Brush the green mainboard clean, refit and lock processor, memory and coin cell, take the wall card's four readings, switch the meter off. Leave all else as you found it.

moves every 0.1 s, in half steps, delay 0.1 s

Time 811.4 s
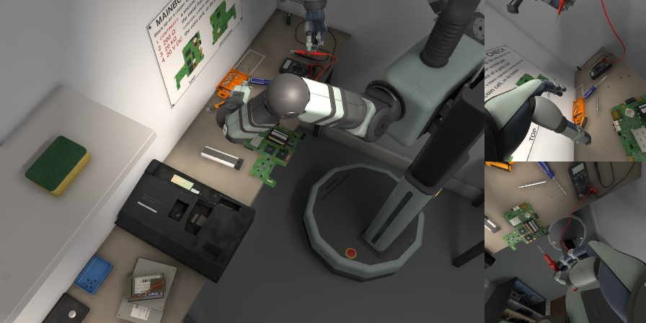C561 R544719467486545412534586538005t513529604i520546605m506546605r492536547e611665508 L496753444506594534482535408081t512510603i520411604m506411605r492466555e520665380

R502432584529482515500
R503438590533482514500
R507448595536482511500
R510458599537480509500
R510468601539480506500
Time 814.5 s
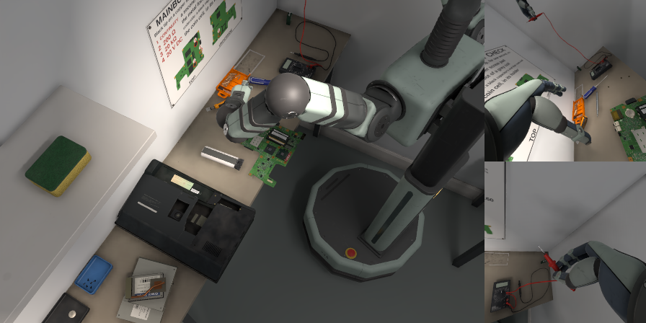C561 R546685543490598482472515595005t513529604i520546605m506546605r492536547e619649485 L497753444506594534482534408081t512510603i520411604m506411605r492466555e521665380

R488446509492488517500
R488446509490488517500
R488446509490488517500
R488448509492488517500
R490454509493488514500
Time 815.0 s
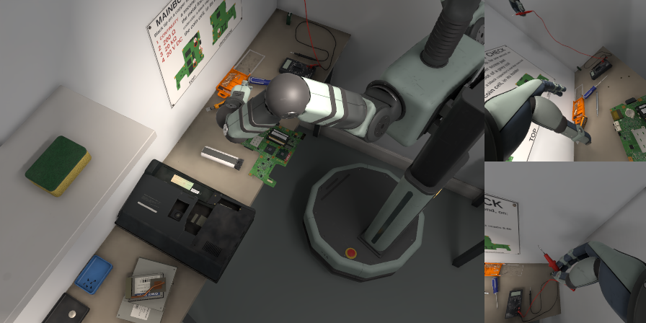C561 R541671545479594473459517590005t513529604i520546605m506546605r492536547e619652494 L497753444506594534482534408081t512510603i520411604m506411605r492466555e521665380

R495472505
R502490501499498504500
hold
hold
hold
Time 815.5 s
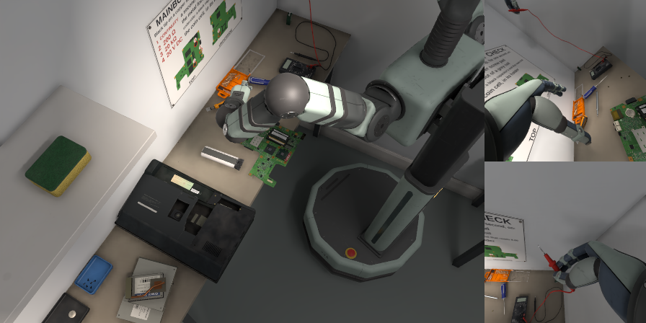C561 R539665546474591469453516587005t513529604i520546605m506546605r492536547e617655499 L496753444506594534482534408081t512510603i520411604m506411605r492466555e521665380

hold
hold
hold
hold
hold
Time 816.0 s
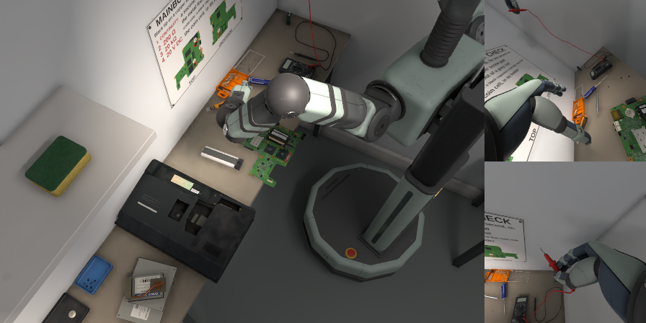C561 R539665546474591469453516587005t513529604i520546605m506546605r492536547e617656499 L496753444506594534482534408081t512510603i520411604m506411605r492466555e521665380

hold
hold
hold
hold
hold
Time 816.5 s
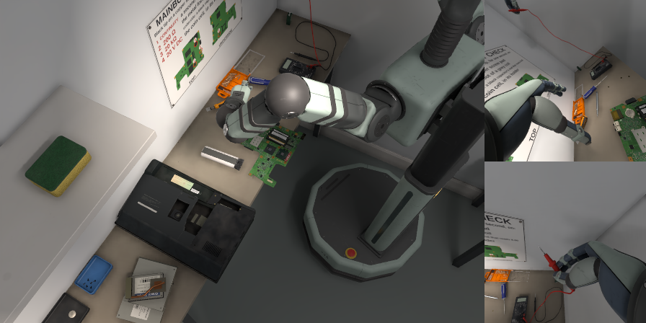C561 R539665546474591469453516587005t513529604i520546605m506546605r492536547e617655499 L496753444506594534482534408081t512510603i520411604m506411605r492466555e521665380

hold
hold
hold
R518524512503502497500
R532548527509506494500
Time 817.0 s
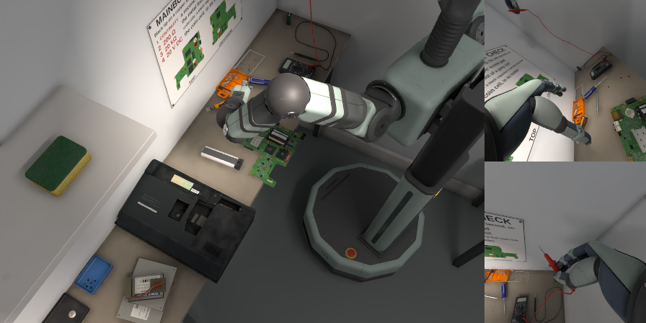C561 R539665546474591469453516587005t513529604i520546605m506546605r492536547e617655499 L496753444506594534482534408081t512510603i520411604m506411605r492466555e521665380

R542562534514508492500
R543570536516508491500
R538576533514510490500
R532580529514510490500
R525584522513510488500
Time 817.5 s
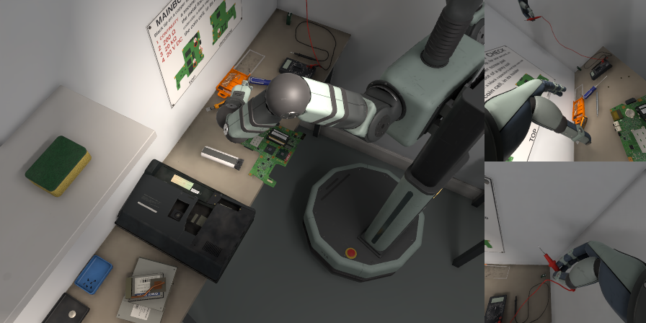C561 R549683555480596482461509592005t513529604i520546605m506546605r492536547e626649496 L497752444506594534482534408081t512510603i520411604m506411605r492466555e521665380

R521584517511510489500
R516588512511510489500
R513588509511510489500
R510582508510510489500
R508570506508508492500
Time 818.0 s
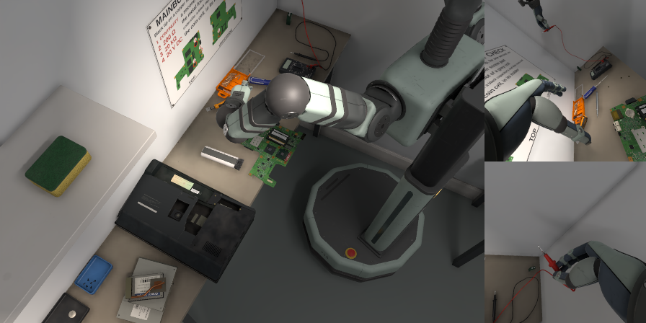C561 R553707560489599494470503595005t513529604i520546605m506546605r492536547e624649493 L496753444506594534482534408081t512510603i520411604m506411605r492466555e521665380

R507542504505506495500
R504514501
hold
R504498499
hold
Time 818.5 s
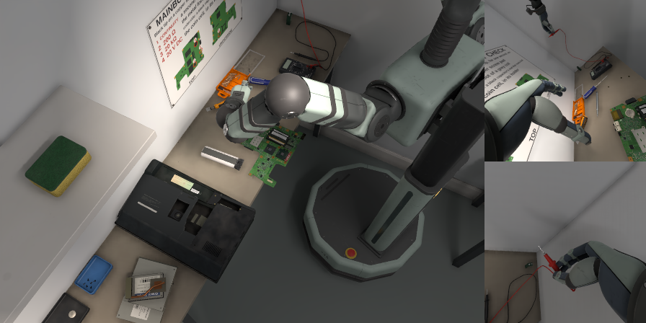C561 R554714561492600497474501596005t513529604i520546605m506546605r492536547e620651493 L497753444506594534482534408081t512510603i520411604m506411605r492466555e521665380

hold
hold
hold
hold
R526514489
R550530478501502498500
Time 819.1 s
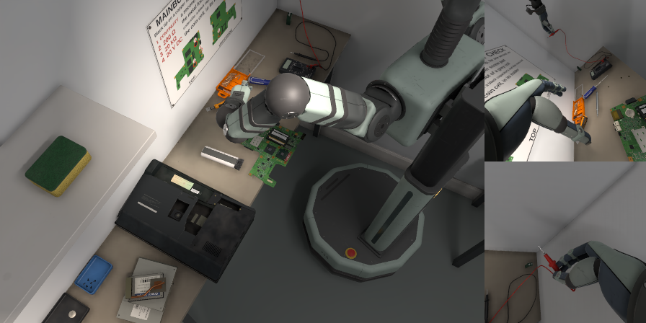C561 R554714561492600497474501596005t513529604i520546605m506546605r492536547e620651493 L496753444506594534482534408081t512510603i520411604m506411605r492466555e521665380

R565540472501504496500
R565544472501506496500 L504498499
R557554474501506496500
R548562477501506496500
R540570479500506494500
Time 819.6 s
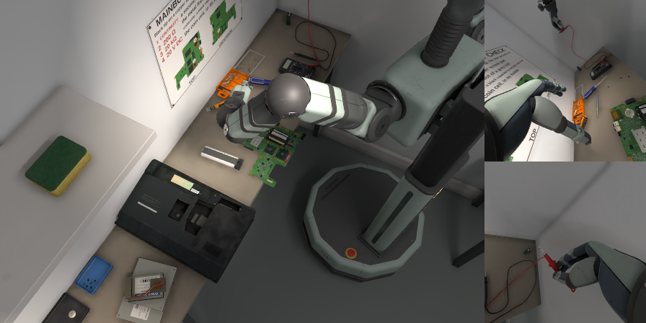C561 R568725554495600498477501597005t513529604i520546605m506546605r492536547e627647490 L497753444506594534482535408081t512510603i520411604m506411605r492466555e520665380

R534572481500508494500
R528570482501508496500
R525564485501506496500
R516538491
R507512496
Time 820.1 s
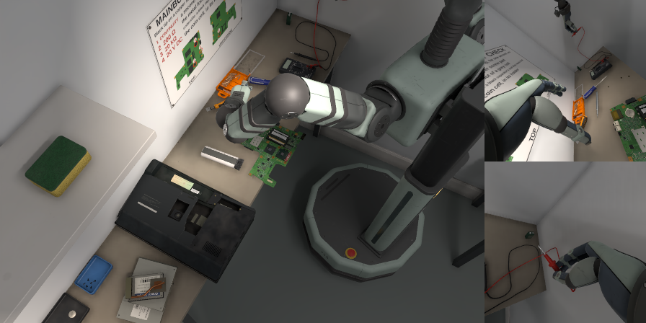C561 R576744549500600499483501599005t513529604i520546605m506546605r492536547e623649492 L496753444506594534482534408081t512510603i520411604m506411605r492466555e520665380

R504500499
hold
R504504499500502500500
R501530498500508500500
R500558494500516500500
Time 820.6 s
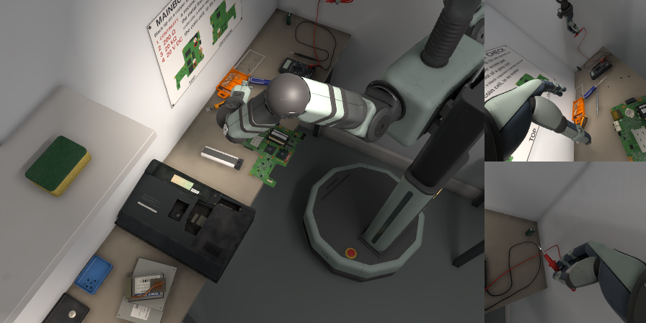C561 R577746549500600499484501599005t513529604i520546605m506546605r492536547e622650492 L497753444506594534482534408081t512510603i520411604m506411605r492466555e520665380

R498576492502522499500
R495580491502524499500
R489582489500524500500e440560522
R478578489501526502500e445568533
R466574490500530500500e445576533
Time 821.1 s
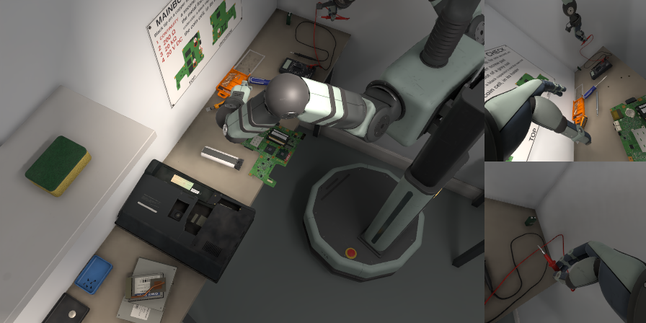C561 R575765547500600499502501600005t513529604i520546605m506546605r492536547e608661496 L496753444506594534482534408081t512510603i520411604m506411605r492466555e521665380

R459570492500530500500e448582530
R456564491500528500500e454586529
R458554490502524499500e463582524
R476532494502516501500
hold
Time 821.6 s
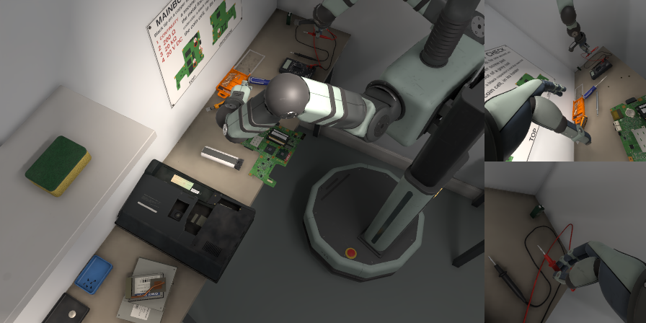C561 R564783545500600499528501596005t513529604i520546605m506546605r492536547e596682504 L496753444506594534482534408081t512510603i520411604m506411605r492466555e521665380

hold
hold
hold
hold
hold
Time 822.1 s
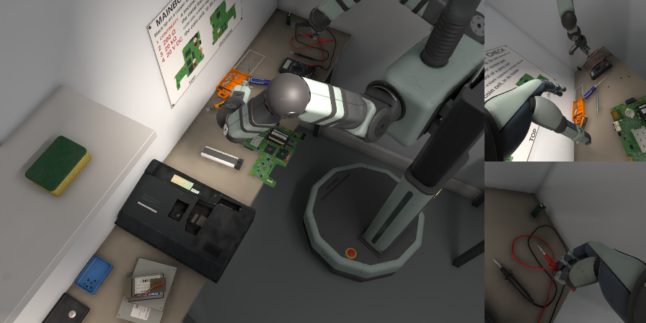C561 R563784544500600500530500595005t513529604i520546605m506546605r492536547e595684505 L497753444506594534482534408081t512510603i520411604m506411605r492466555e521665380

R494512493500514500500e488530503
R486524487500526500500e478556504
R481532482498532501500e475566500
R484528486500530500500e476564494
R493518489500520500500e484544494
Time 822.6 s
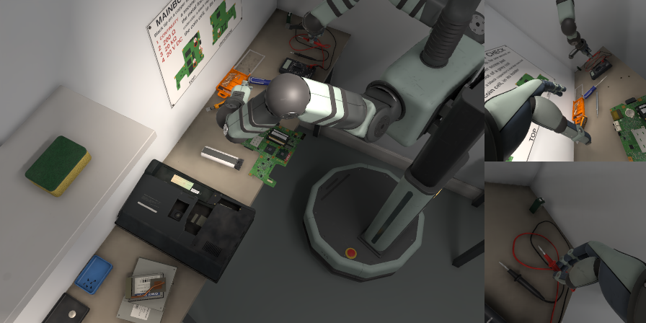C561 R560788542500600499544501590005t513529604i520546605m506546605r492536547e592692505 L496753444506594534482534408081t512510603i520411604m506411605r492466555e521665380

hold
hold
R502498499
hold
R504498501
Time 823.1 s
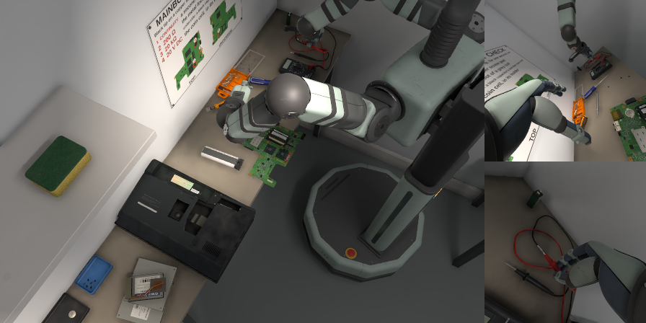C561 R559791541500600499552501585005t513529604i520546605m506546605r492536547e590698505 L497753444506594534482534408081t512510603i520411604m506411605r492466555e521665380

R520490507500498500500
R539480512500494500500
R548476516500492500500
R550476518500490500500
R548478518500490500500
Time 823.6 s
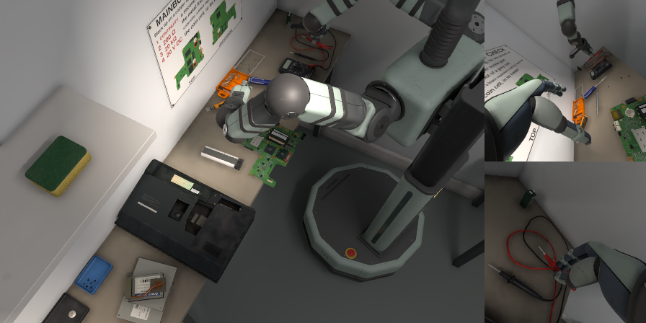C561 R564788543500600500549500587005t513529604i520546605m506546605r492536547e594692509 L496753444506594534482534408081t512510603i520411604m506411605r492466555e521665380

R549480520500492500500
R549484522500492500500
R549488522498492501500
R550490524500492500500
R550492524500492500500
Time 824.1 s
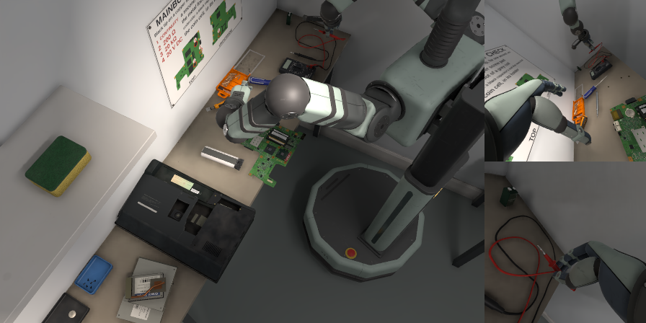C561 R577783549500600499542501591005t513529604i520546605m506546605r492536547e604683516 L496753444506594534482535408081t512510603i520411604m506411605r492466555e521665380

R549492522500492500500
R547492521500492500500
R528494513
R512498505500498500500
hold
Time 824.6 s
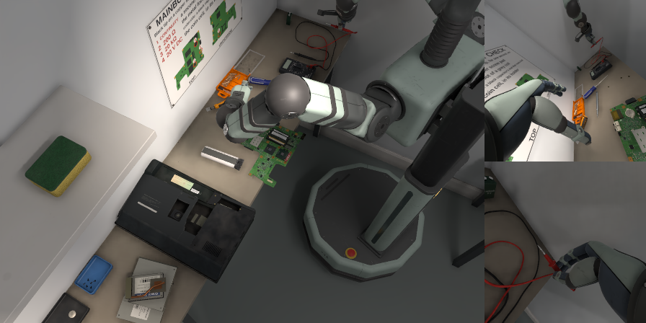C561 R588782554500600499535501593005t513529604i520546605m506546605r492536547e613678521 L497753444506594534482534408081t512510603i520411604m506411605r492466555e521665380

hold
R496504476
R489508451500502500500
R483510438
R482510439500502500500
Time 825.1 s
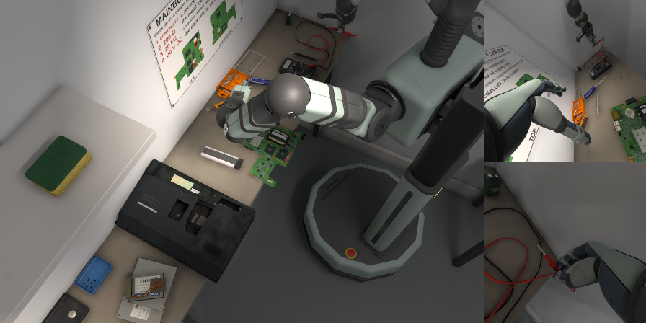C561 R586783550500600499536501593005t513529604i520546605m506546605r492536547e610678519 L497753444506594534482534408081t512510603i520411604m506411605r492466555e521665380

R474512449500504500500
R468514459
R460516467500504500500
R456516475500504500500
R456514489501504502500
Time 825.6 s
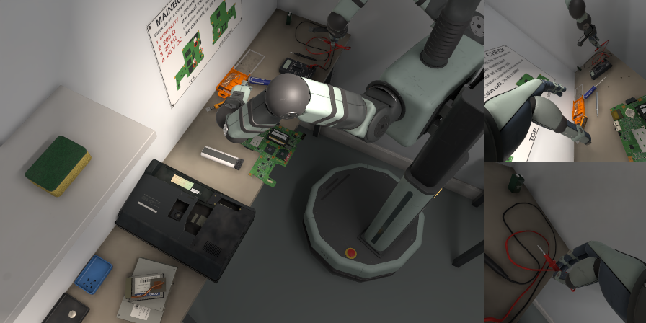C561 R578786537500600499538500592005t513529604i520546605m506546605r492536547e601683512 L496753444506594534482534408081t512510603i520411604m506411605r492466555e521665380

R457514503501504502500
R461512517
R463512522
R463512524
R466510521500502500500
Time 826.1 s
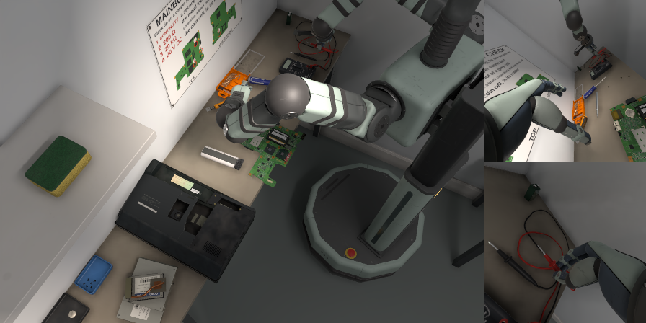C561 R566790538500600500541500591005t513529604i520546605m506546605r492536547e594690508 L496753444506594534482534408081t512510603i520411604m506411605r492466555e521665380

R479506514
hold
hold
hold
hold
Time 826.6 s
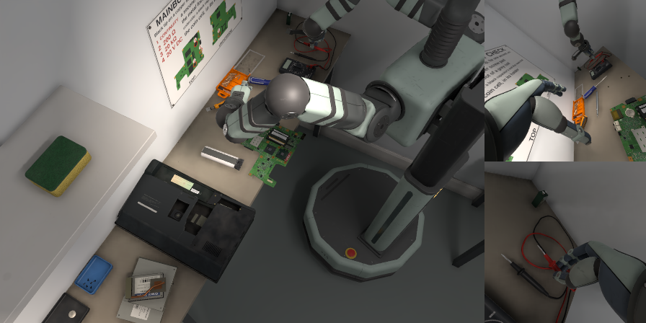C561 R561792541500600500542500591005t513529604i520546605m506546605r492536547e592694507 L496753444506594534482534408081t512510603i520411604m506411605r492466555e521665380

R504512499497500497500
R503528497495500491500
R503534497495500491500
R502528499498500494500
R498518507
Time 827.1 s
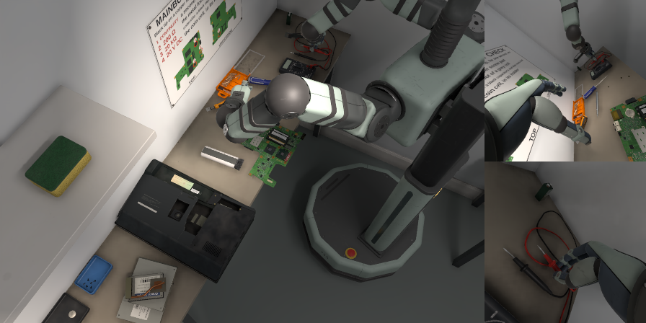C561 R562796541505600497542501591005t513529604i520546605m506546605r492536547e590699506 L496753444506594534482534408081t512510603i520411604m506411605r492466555e521665380

R495510512
R492504517500502500500
R492502517
R495498512500502500500
hold
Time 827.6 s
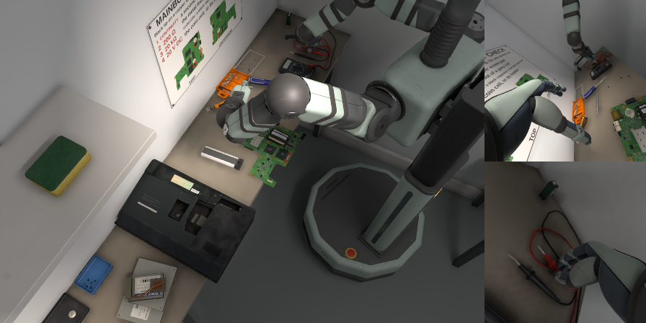C561 R560800544506600497543500590005t513529604i520546605m506546605r492536547e588704505 L496753444506594534482534408081t512510603i520411604m506411605r492466555e521665380

hold
hold
R502502501
R502506501
R504506499
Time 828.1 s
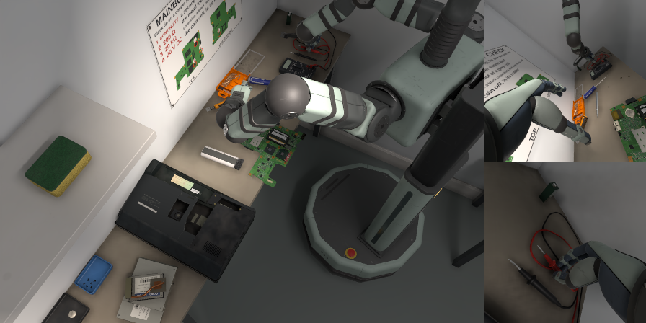C561 R559800545506600497543500590005t513529604i520546605m506546605r492536547e588705505 L496753444506594534482534408081t512510603i520411604m506411605r492466555e521665380

hold
hold
hold
R502502499
R502506501
hold
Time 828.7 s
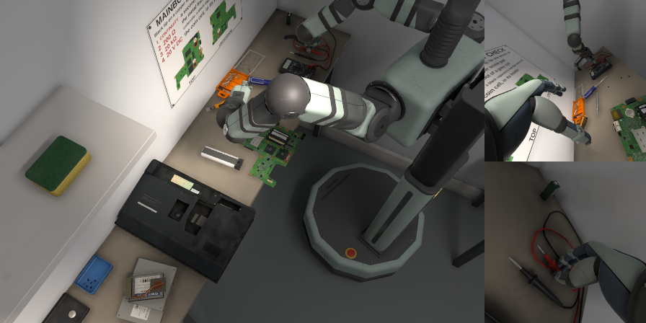C561 R559801545506600497543500590005t513529604i520546605m506546605r492536547e588706505 L496753444506594534482534408081t512510603i520411604m506411605r492466555e521665380

R504504499
hold
hold
R502502499
R502500499
hold
R504500499
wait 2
Rt501512496i499494498
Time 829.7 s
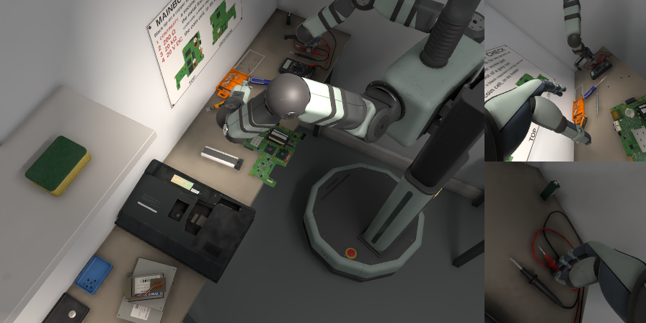C561 R559801545506600497543500590005t513528604i520546605m506546605r492536547e588706505 L496753444506594534482534408081t512510603i520411604m506411605r492466555e521665380

Rt501508497i499498499m499498498r500499502
Rt500501499i500504500m500504499r500499504
Rt500496500i500508500m500508500r500497506
Ri500508500m500508500r500498506
Rt500495501i500508501m500506501
Rt500498501i500506501r500500503
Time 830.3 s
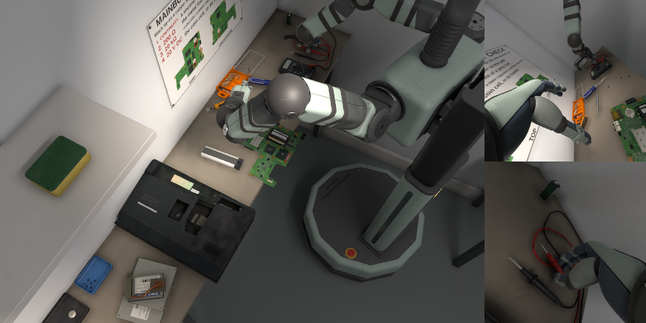C561 R559801545506600497543500590015t513525604i520552605m506553605r492533554e588706505 L496753444506594534482534408081t512510603i520411604m506411605r492466555e521665380

Rt500499500
Ri501504500
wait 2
Ri500502501
Ri500501501
R502496499m499500500
